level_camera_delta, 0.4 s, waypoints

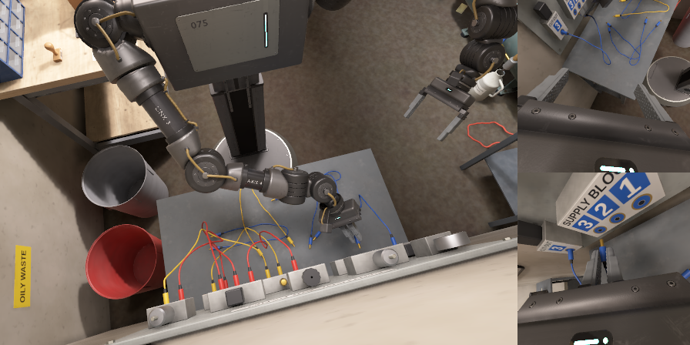R 250 922 117, 56 59 -58, -80 56 -20, 10. L 444 788 416, -47 68 -57, -48 34 81, 110. Base. Camera 1078, -4 94 33, 100 4 0

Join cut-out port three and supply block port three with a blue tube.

R503500481499500500491 L500500500 B500500500
